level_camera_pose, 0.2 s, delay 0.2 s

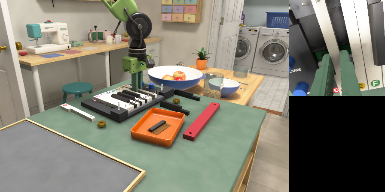R -24 296 778, 0 100 0, -65 0 -76, 12. Camera 1158, 0 37 93, 100 -1 0
R494574445500600500435500424012

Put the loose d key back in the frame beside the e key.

R494575444500600500436500423006
